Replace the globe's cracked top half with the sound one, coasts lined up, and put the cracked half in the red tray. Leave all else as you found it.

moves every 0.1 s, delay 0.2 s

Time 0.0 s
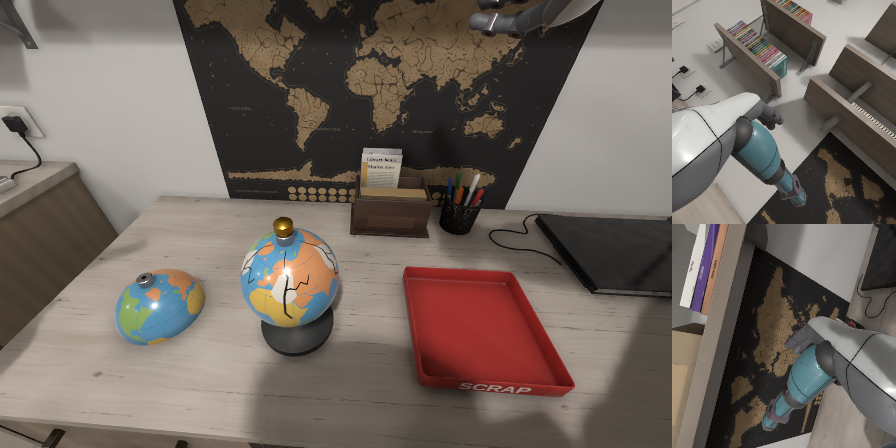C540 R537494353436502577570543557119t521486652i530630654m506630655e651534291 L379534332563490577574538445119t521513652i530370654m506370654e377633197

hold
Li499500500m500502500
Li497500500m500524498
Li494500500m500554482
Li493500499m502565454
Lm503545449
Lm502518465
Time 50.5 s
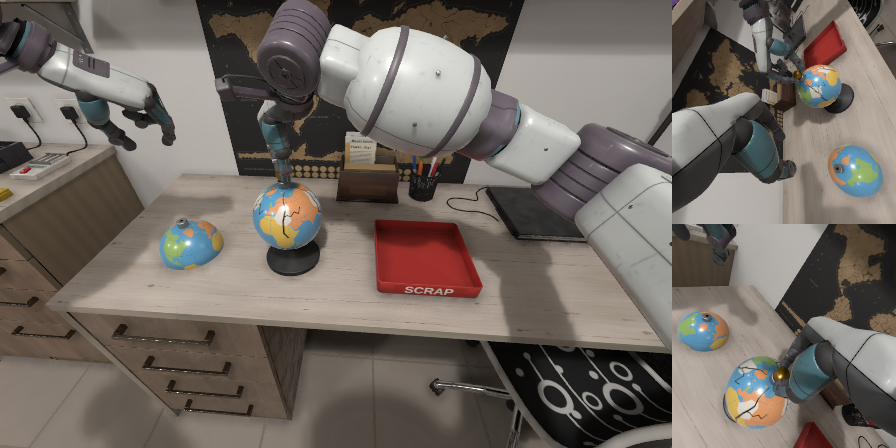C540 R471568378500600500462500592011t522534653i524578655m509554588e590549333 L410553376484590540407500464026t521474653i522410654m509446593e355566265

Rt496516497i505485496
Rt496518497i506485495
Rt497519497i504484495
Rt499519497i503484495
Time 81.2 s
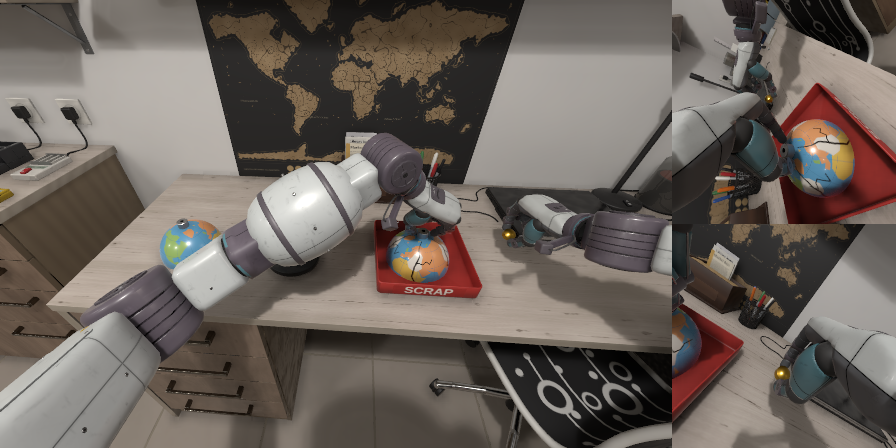C540 R607611379501591542501458591011t522535653i524578655m509556578e673537244 L553608374502590543400500505019t521470653i523415655m509446583e431591306

L500499499t501502500i500498500m500500503
L500495499t500504500i499495500m500500503
L499488498
L499476496m500500502
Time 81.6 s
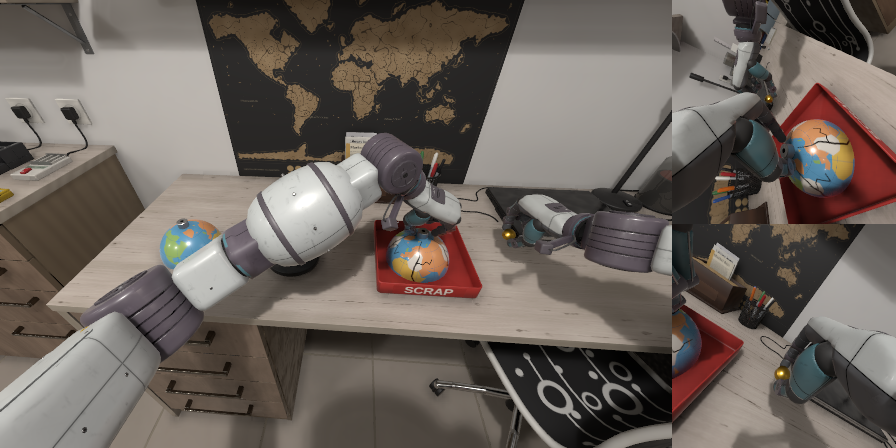C540 R607611379501591542501458591011t522535653i524578655m509556578e673537244 L553608373502590543400500505020t521470653i522414655m509446589e431591306

L497466493500499500500
L489461492500496500500
L479462491500492500500
L467465490500488500500
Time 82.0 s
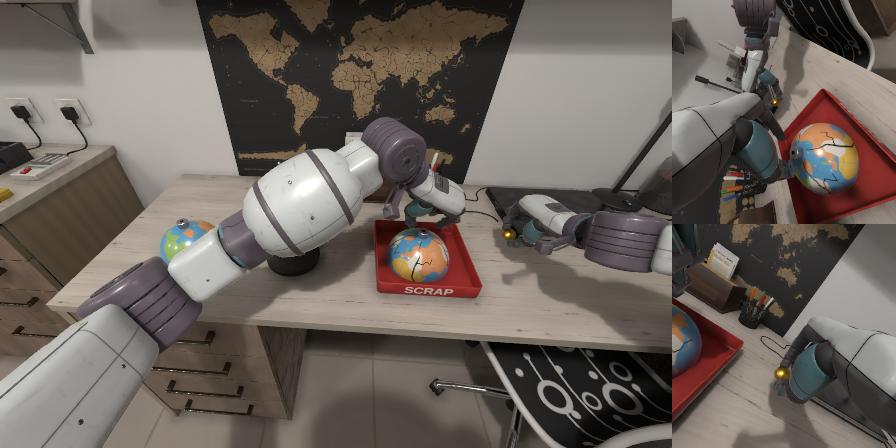C540 R607612379501591542501458591011t522535653i524578655m509556578e673537244 L552599372502590543400500505026t521474653i522409655m509446592e431587308

L458469490500485500500
L452475490500483500500
L451477490500482500500
L451479490500482501500e466490492
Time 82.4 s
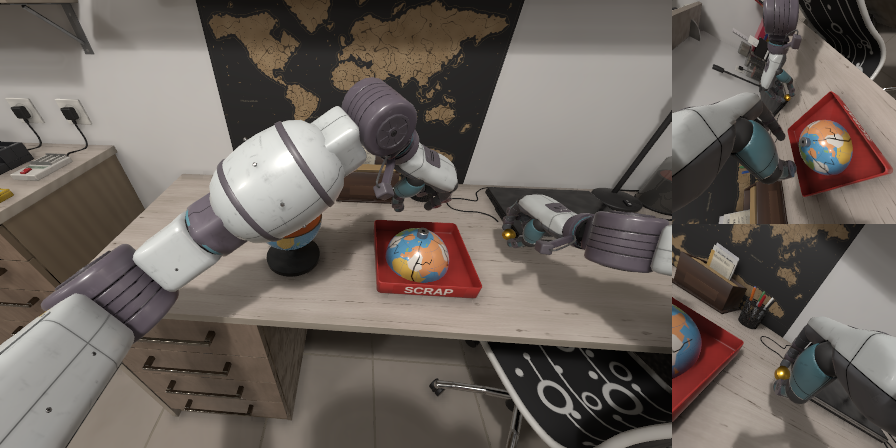C540 R607612379501591542501458591011t522535653i524578655m509556578e673537244 L540584368495590543401500489026t521474653i522409655m509446592e421582308

L450479491500482501500e468487492
L449480491499482501500e468488491
L449482492499481501500e471489491
L448484495499481501500e472489490
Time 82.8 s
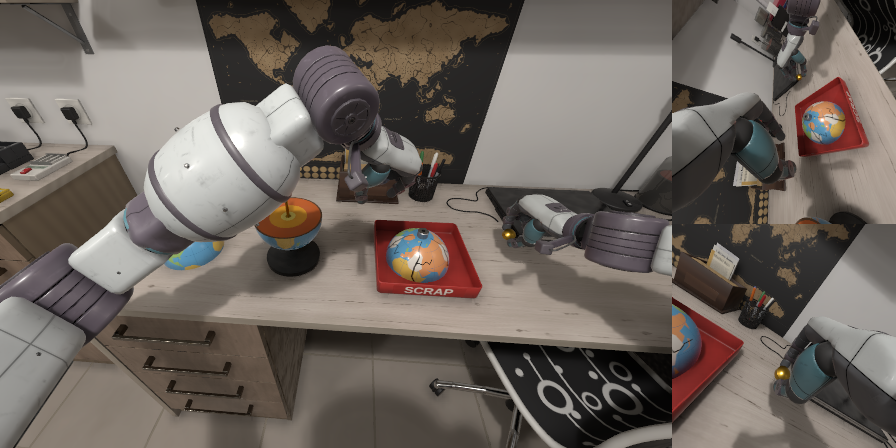C540 R607612379501591542501458591011t522535653i524578655m509556578e673537244 L518575364485590541407500464026t521474653i522409655m509446592e407578304

L448486497500481501500
L446488499500480501500
L446491501500480501500
L446495505500480501500
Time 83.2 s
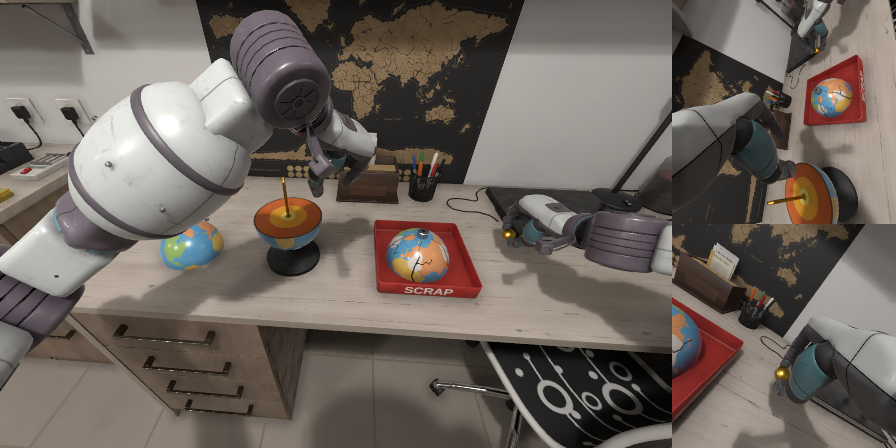C540 R607611379501591542501458591011t522535653i524578655m509556578e673537244 L496568361474590535420500440026t521474653i522409655m509446592e395574299

L446498507499480501500
L446502510499480501500
L446504513500480500500e477496484
L447507515500481500500
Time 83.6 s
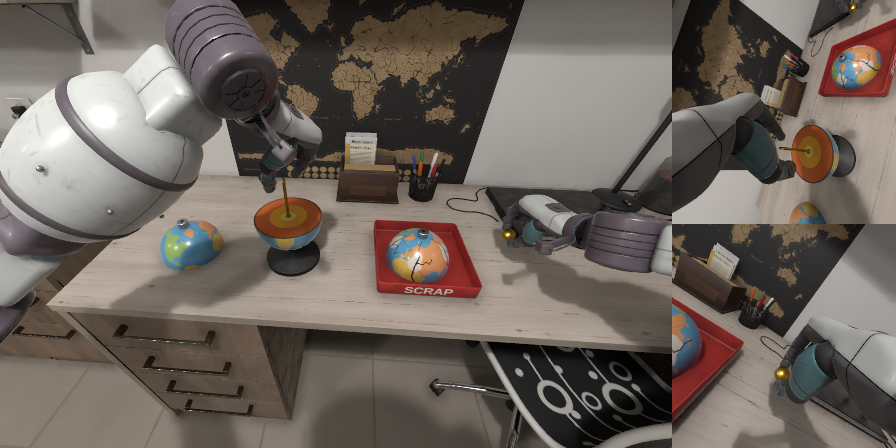C540 R607612379501591542501458591011t522535653i524578655m509556578e673537244 L473565362465590526440500420026t521474653i522409655m509446592e384572293

L447510517500481501500
L449514519500481501500
L451516522500482501500
L452519524500483501500
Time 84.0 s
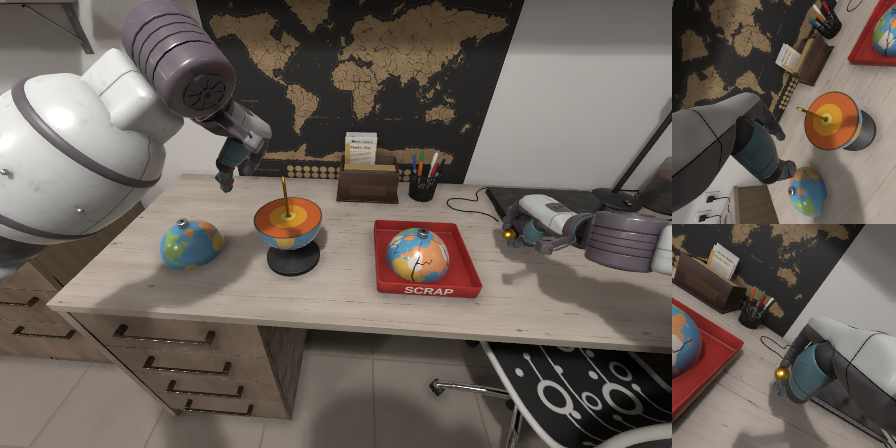C540 R607611379501591542501458591011t522535653i524578655m509556578e673537244 L450568367460590515465500406026t521474653i522409655m509446592e375572286

L453521525501483501500e492503491
L454524525501483501500e493503492
L455525524501484501500e496504494
L459528522500485501500e498507495
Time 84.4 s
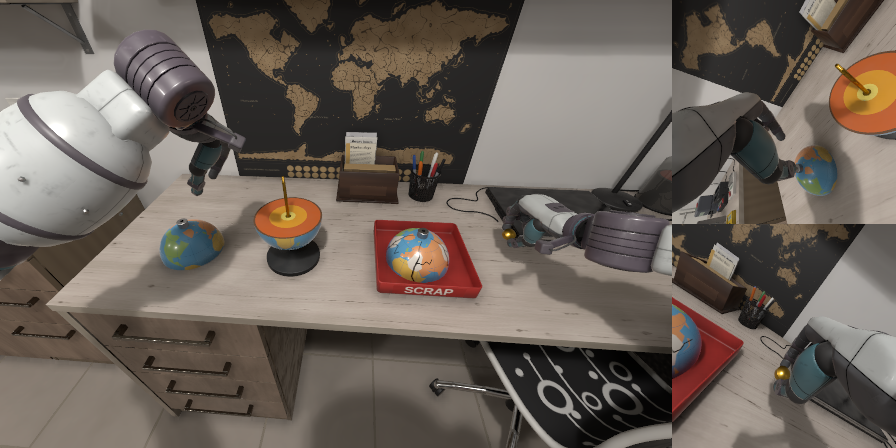C540 R607611379501591542501458591011t522535653i524578655m509556578e673537244 L430575376457590504490499400026t521474653i522409655m509446592e371574282

L464530519501486501500e500508496
L472529514501489501500
L481526509501492501500
L489519504500495501500
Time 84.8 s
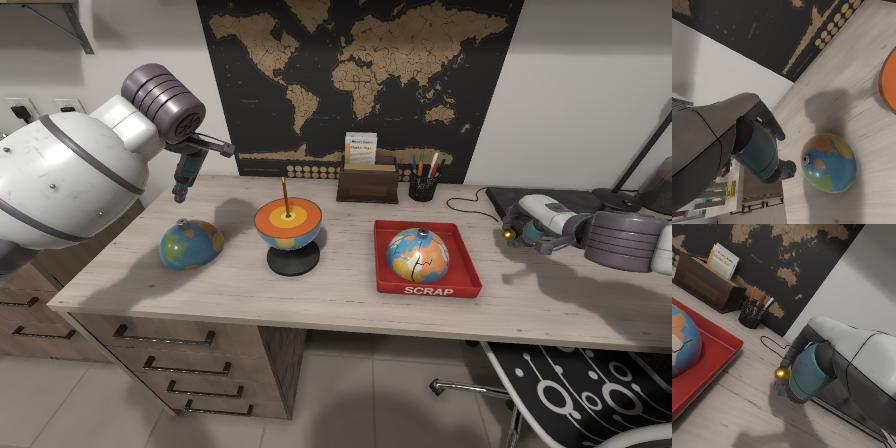C540 R607612379501591542501458591011t522535653i524578655m509556578e673537244 L412586385457590494513499401026t521474653i522409655m509446592e370576280

L496513502
L499506501501499500500
hold
L500500500500500500500
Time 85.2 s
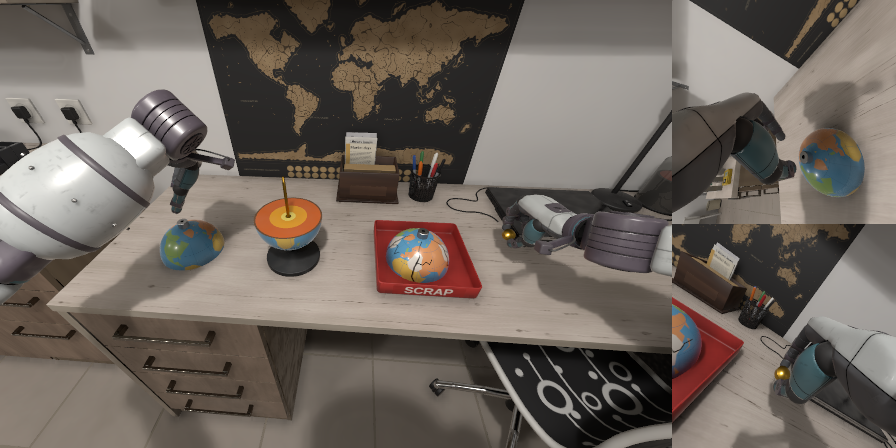C540 R607612379501591542501458591011t522535653i524578655m509556578e673537244 L406594387457590490522500402026t521474653i522409655m509446592e371579278

hold
hold
L500505499
L500511498t500498500i500502500
L498519498
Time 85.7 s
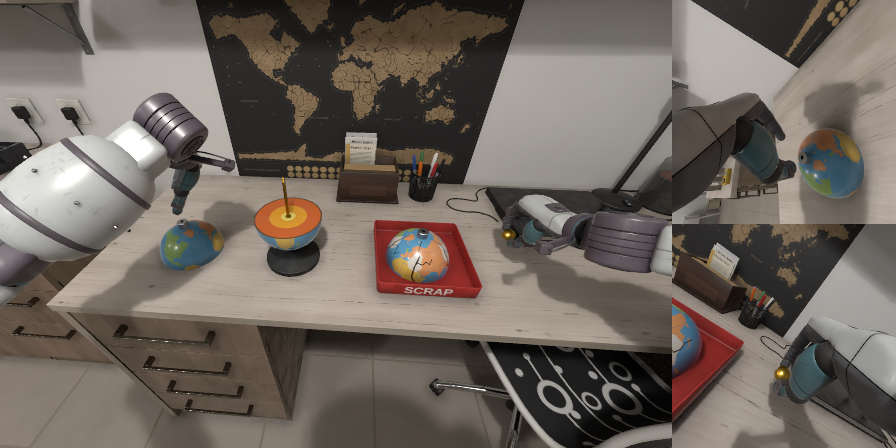C540 R607612379501591542501458591011t522535653i524578655m509556578e673537244 L406595387457590490522500402026t521474653i522409655m509446592e371579278

L496525497t501493499i501507499m500500499
L494525497t500498500i500503500m500500501
L493519498t500495499i501505499m500500499e494505492
L494513499t500502500i500499500m500500501
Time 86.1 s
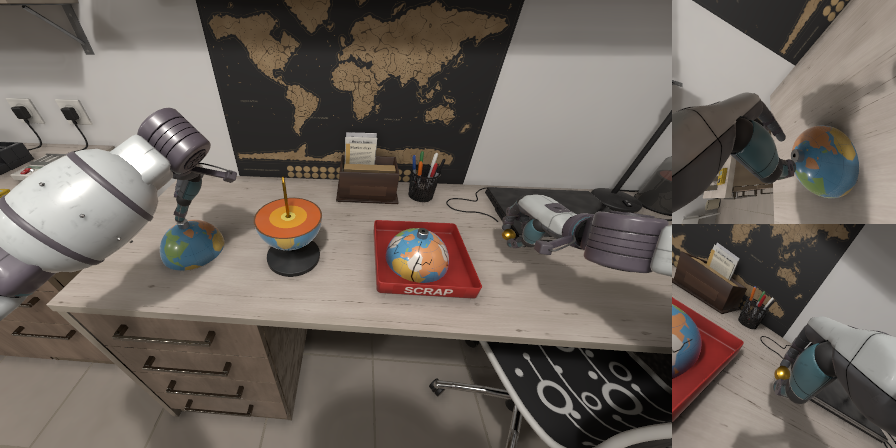C540 R607612379501591542501458591011t522535653i524578655m509556578e673537244 L406602386457590490522500402021t522471653i522412655m509446592e370583276

L496508499
L498504499
Lt500501501
L500500500
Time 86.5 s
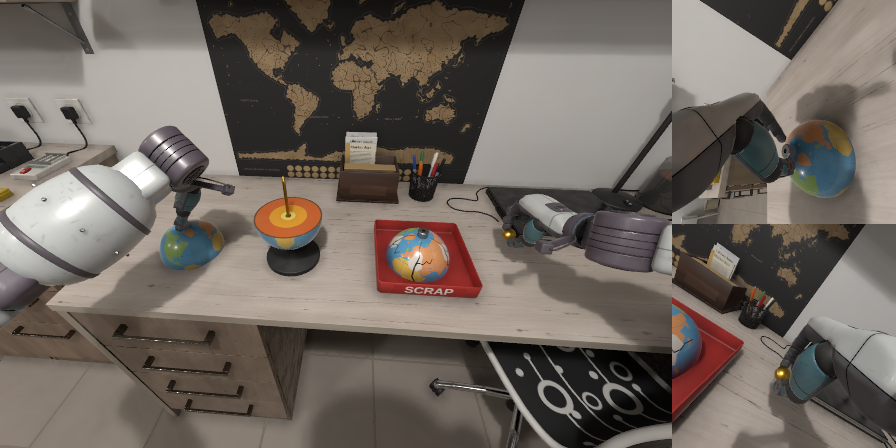C540 R607611379501591542501458591011t522535653i524578655m509556578e673537244 L404608385457590490522500402019t522470653i523414654m509446593e368584273

hold
Lt500496500i500503501
Lt500494500
Li501505500
Lt500495500i501507500
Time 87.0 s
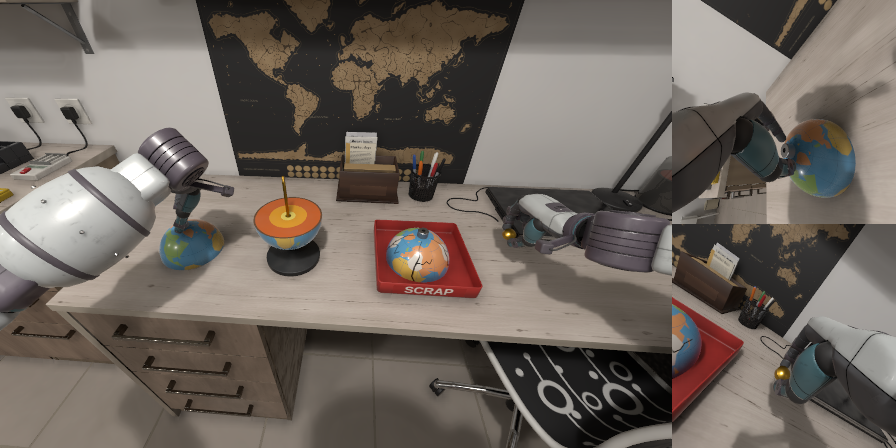C540 R607611379501591542501458591011t522535653i524578655m509556578e673537244 L403608385457590490522500402020t522470653i523414655m509446593e368585273

Lt500496500i501506500
Lt499500500i500506500
Lt500497499i500504499
Lt500490497i501509497m500500497
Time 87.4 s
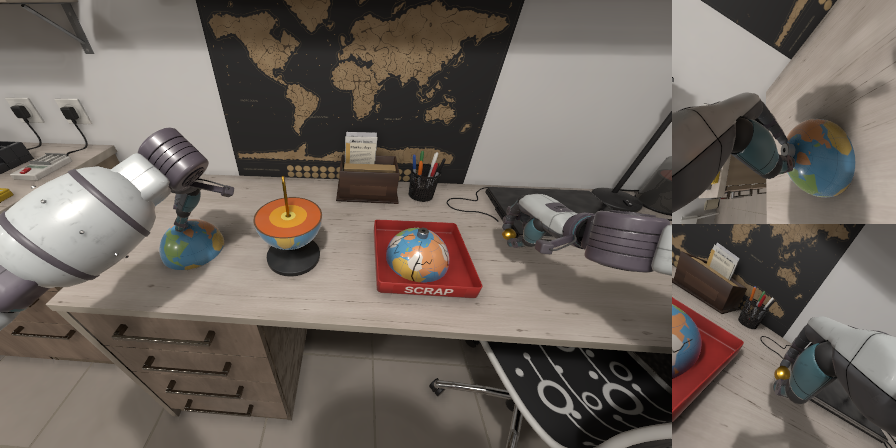C540 R607611379501591542501458591011t522535653i524578655m509556578e673537244 L403608385457590490522500402011t522465654i524421655m509446593e368585273

Lt501484495i502514495m500501496
L500500500t502483495i503516495m500501496
Lm500500496
Lm500500496
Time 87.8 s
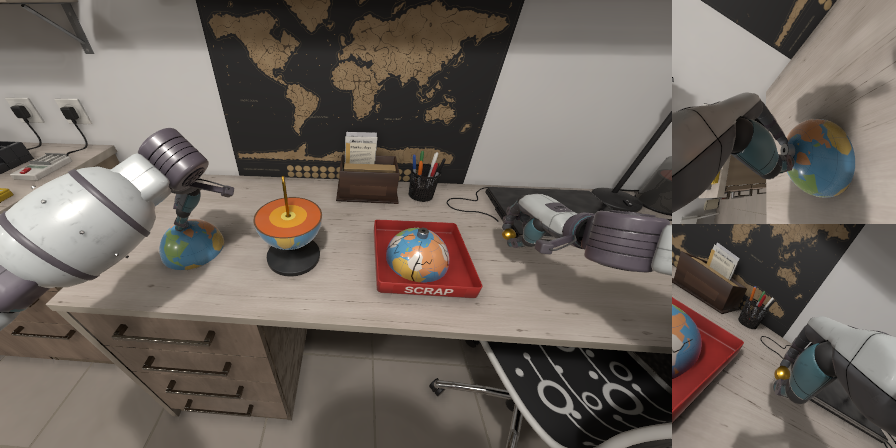C540 R607611379501591542501458591011t522535653i524578655m509556578e673537244 L403609385457590490522500402008t521463653i523423655m509446590e368585273

Lt501484496m500500496
Lm500500496
L500499500
L500495500500501500500m500500496
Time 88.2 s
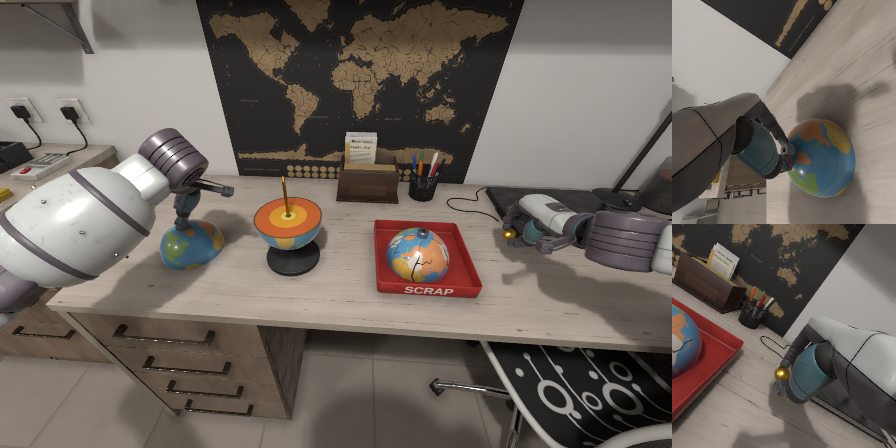C540 R607611379501591542501458591011t522535653i524578655m509556578e673537244 L403609385457590490522500402008t522463653i524423655m509446585e368585273

L500488500500503500500
L501475499500506500500
L503464498500508500500m500498498
L507458497500512500500
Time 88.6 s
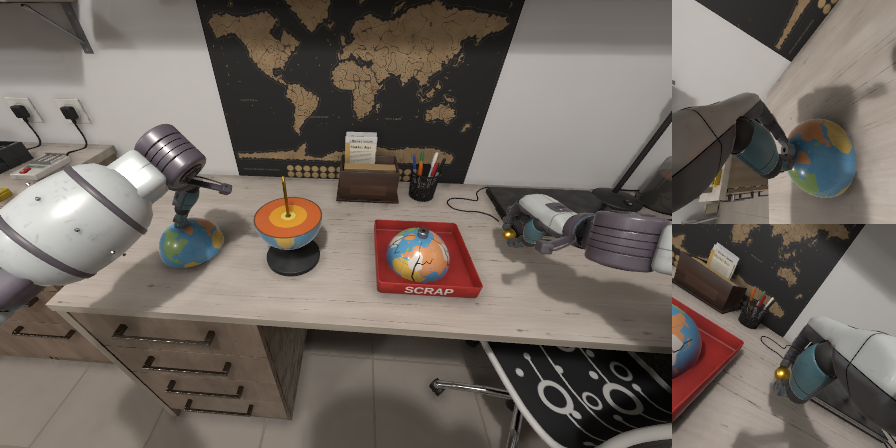C540 R607611379501591542501458591011t522535653i524578655m509556578e673537244 L403606385457590492519500402008t522463653i524422655m509446580e368584273

L510459497500516500500e490481498
L512461497500518500500e490481497
L513465497500519500500e491484497
L513468497500519499500
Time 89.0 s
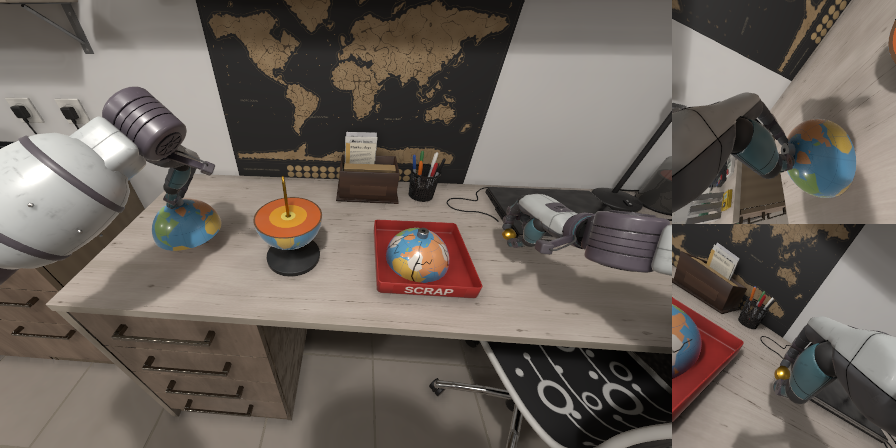C540 R607611379501591542501458591011t522535653i524578655m509556578e673537244 L406589385455589500500500400009t522463653i524422655m509444579e365578273

L514469496500519499500
L514468496500519500500
L515469496499519500500
L516470496499519499500
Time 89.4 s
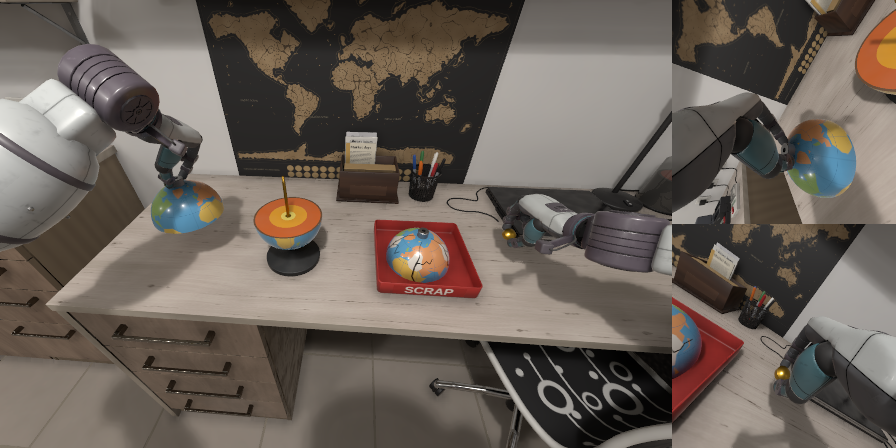C540 R607611379501591542501458591011t522535653i524578655m509556578e673537244 L412576384457589513472501404009t522463653i524422655m509444579e362572271

L517470496500519499500
L518473496500519500500
L519473496500519500500
Rt501509498i501490497 L521474496500519499500e502488506
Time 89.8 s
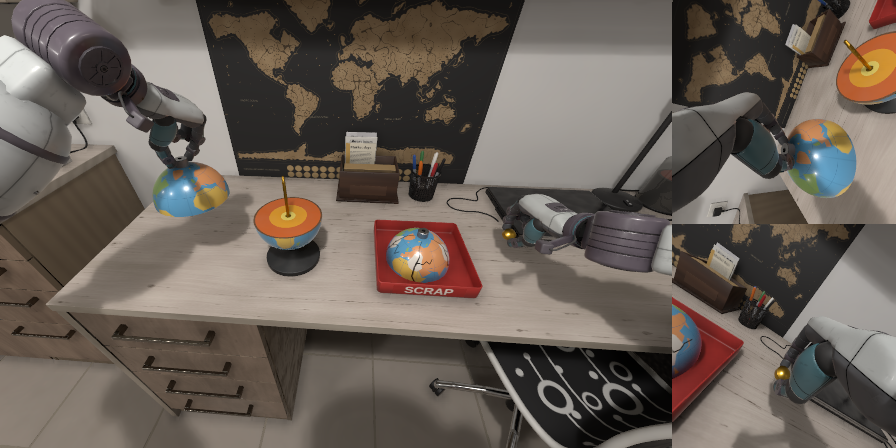C540 R607611379501591542501458591011t522535653i524578655m509556578e673537244 L419564383462589524447500415009t522463653i524422655m509444579e361567272

L522476496500518499500
L523476496500518500500
L524478496499519500500
L525478495499519500500
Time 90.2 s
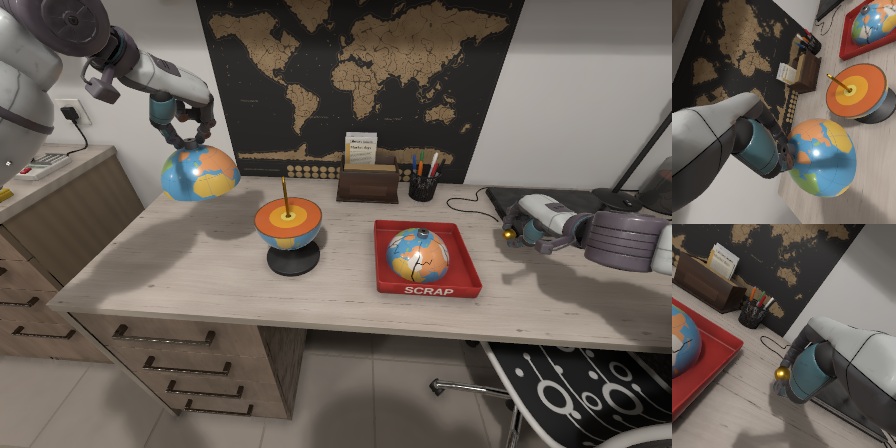C540 R607611379501591542501458591012t521535653i523578654m509556578e673537244 L428553382470589533426500433009t522463653i524422655m509444579e362563275

L526480495500519499500
L527482495500519499500
L528485496500518500500
L530489496499518500500
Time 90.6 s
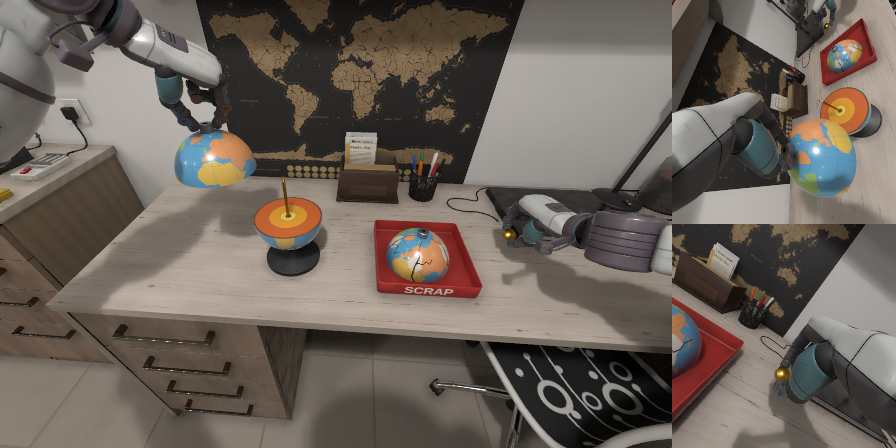C540 R607611379501591542501458591012t521535653i523578654m509556578e673537244 L440545380481590540410500456009t522463653i524422655m509444579e365560280

L531493496499519500500
L531497495500518500500
L531500495500517500500
L529503495500515500500
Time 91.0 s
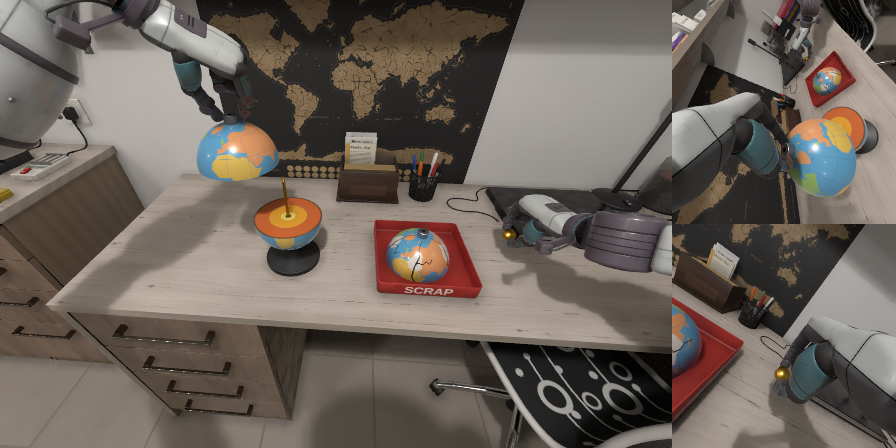C540 R607612379501591542501458591012t521535653i523578654m509556578e673537244 L453541379492590544402500482009t522463653i524422655m509444579e372558287

L527504496500514500500
L523505497500512500500
L520505497499510500500t502485496
L515504498499507500500e507500505
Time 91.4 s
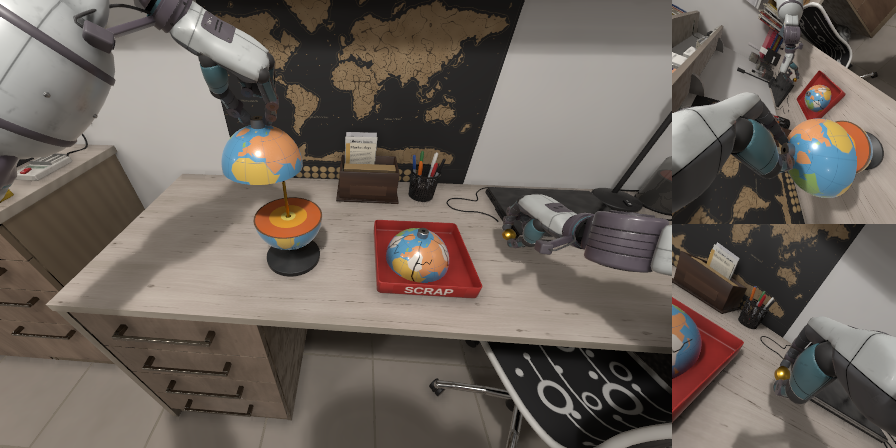C540 R607611379501591542501458591012t521535653i523578654m509556578e673537244 L465542377501589545400500504009t522463653i524422655m509444579e379560292

L512503498500506500500
L508502499500504500500
L505501499500503500500
L502500499
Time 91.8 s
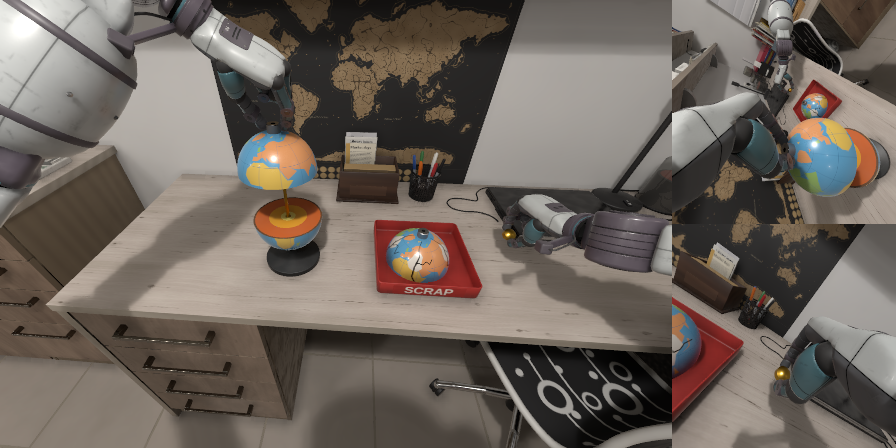C540 R607611379501591542501458591012t521535653i523578654m509556578e673537244 L472544376506590544401500514009t523463653i524422655m509444579e382560295

L501499499
hold
hold
hold
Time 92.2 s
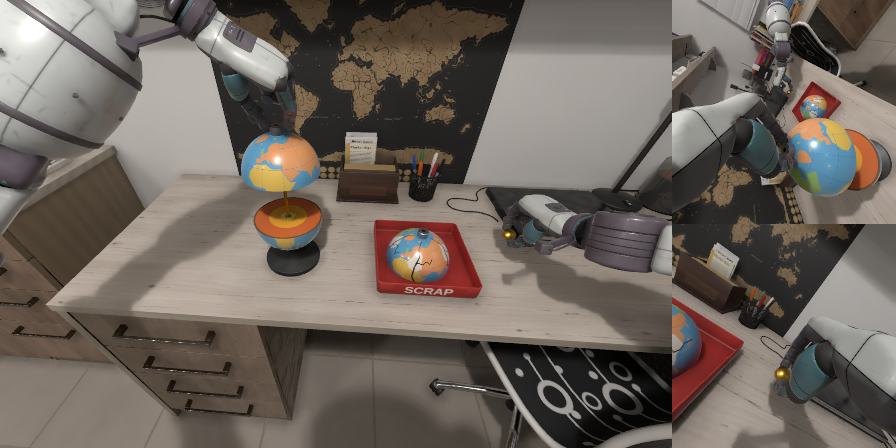C540 R607612379501591542501458591012t521535653i523578654m509556578e673537244 L473545376507590544401500516009t523463653i524422655m509444579e383561295

L500500500500501499500
L499502501500502499500
L499505501500503500500
L499505501
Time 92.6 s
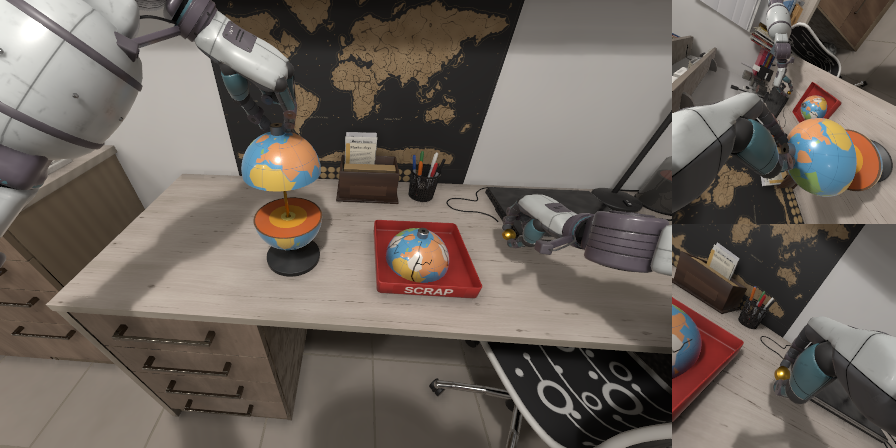C540 R607612379501591542501458591012t521535653i523578654m509556578e673537244 L473545376508590544401500517009t523463653i524422655m509444579e383561296

L500505501500501500500
L500504500
L500504499
L500504499
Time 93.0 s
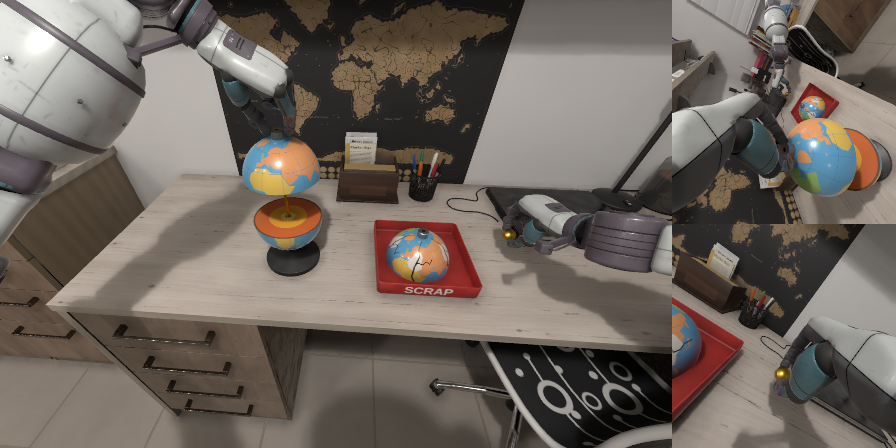C540 R607612379501591542501458591012t521535653i523578654m509556578e673537244 L472548377509590543402500520009t523463653i524422655m509444579e384563295

L500505500
L500505500
L500504500
L500503499
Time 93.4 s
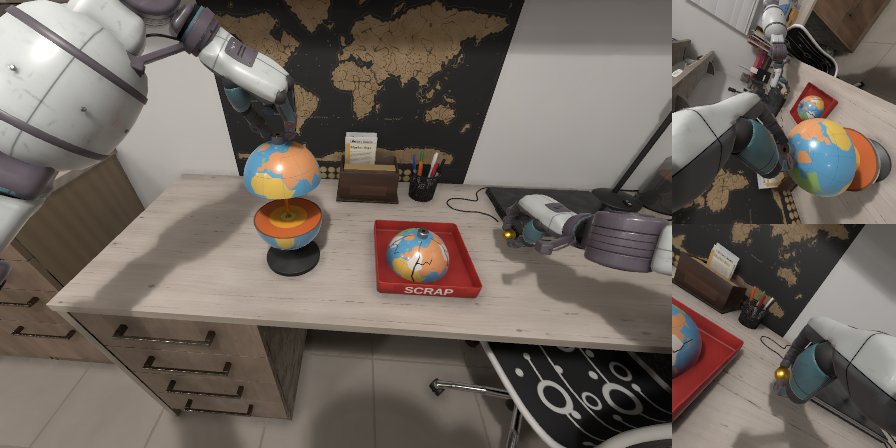C540 R607611379501591542501458591012t521535653i523578654m509556578e673537244 L472550377509590543402500520009t523463653i524422655m509444579e383564295

L500502499
L500502499
L500501500
hold
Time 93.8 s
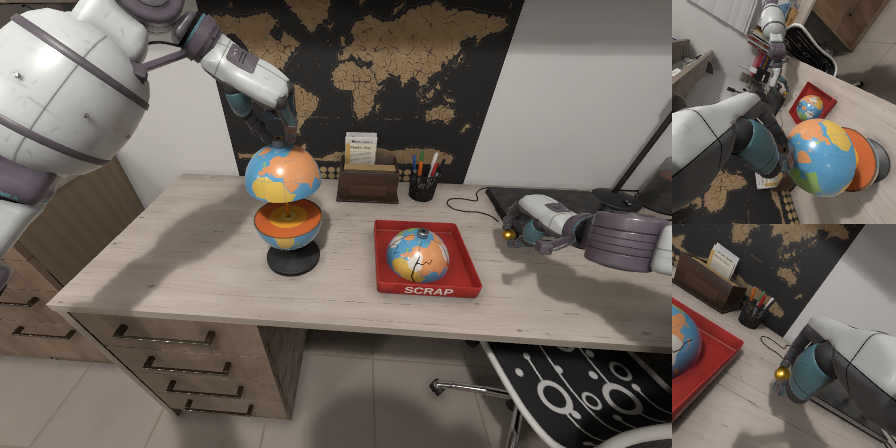C540 R607611379501591542501458591012t521535653i523578654m509556578e673537244 L472552377509590543402500520009t523463653i524423655m509444579e383565294

hold
L500499499
hold
hold
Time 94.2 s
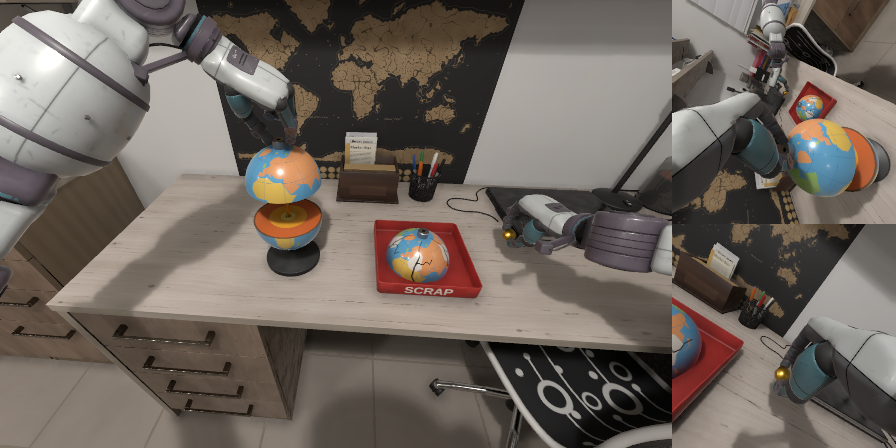C540 R607612379501591542501458591012t521535653i523578654m509556578e673537244 L472552377509590543402500520009t523463653i524422655m509444579e383566294

hold
L500503500
L500508500
L500516499
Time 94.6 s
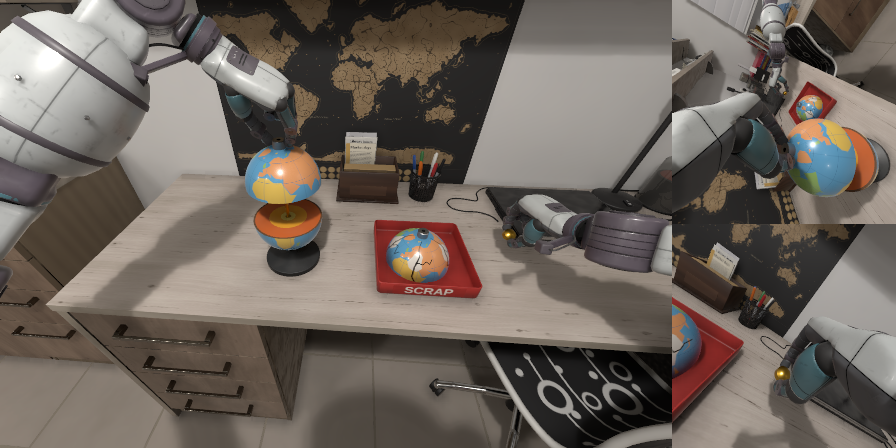C540 R607612379501591542501458591012t521535653i523578654m509556578e673537244 L472552377509590543402500520009t523463653i524422655m509444579e383566294

L500521499
L499525500
L499524500t500485496
L500524499
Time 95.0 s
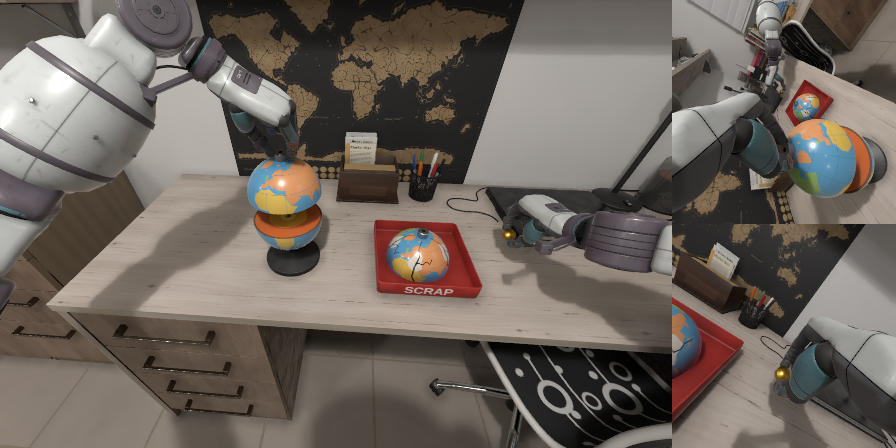C540 R607612379501591542501458591012t521535653i523578654m509556578e673537244 L472560377509590543402500520009t523463653i524423655m509444579e383570293

L500522499
L500519500
L500514500e497505496
L500509500
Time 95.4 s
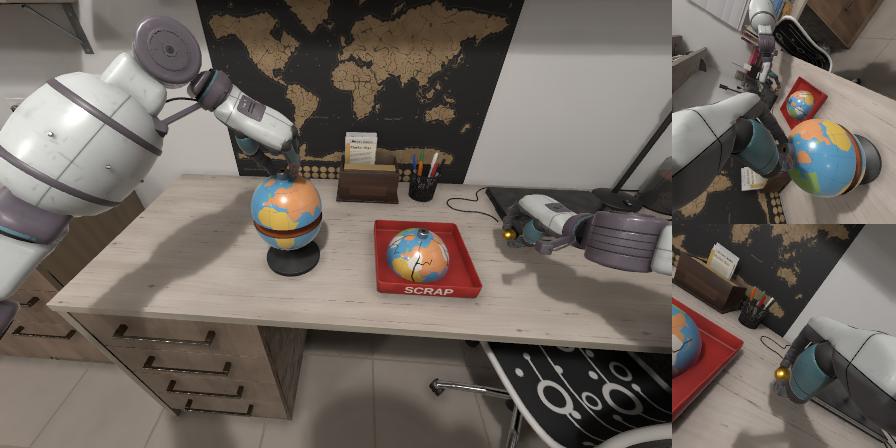C540 R607612379501591542501458591012t521535653i523578654m509556578e673537244 L472570377509590543402500520009t523463653i524423655m509444579e382576290

L500506499
L500503499
hold
L500499500
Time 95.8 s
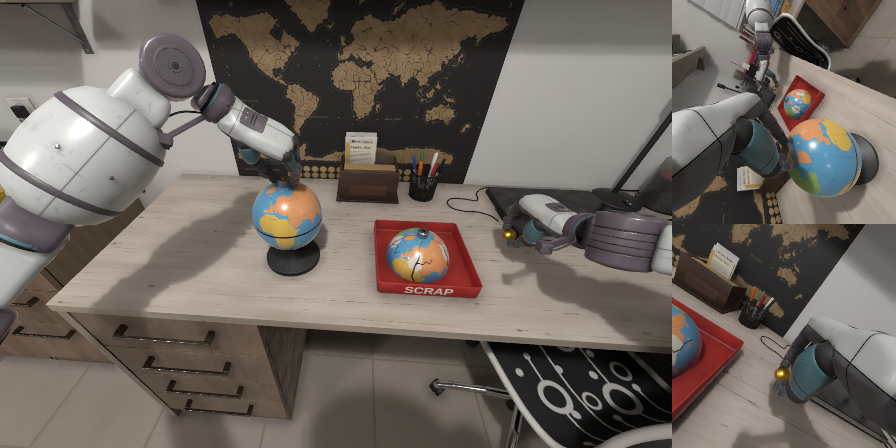C540 R607611379501591542501458591012t521535653i523578654m509556578e673537244 L472574377509590543402500519009t523463653i524423655m509444579e381578288

hold
hold
R495496500500499500500 L500500499500501500500
R489491500500498500500 L500501500
R480484500499496499500t501510498i501492498 L500501500500501500500
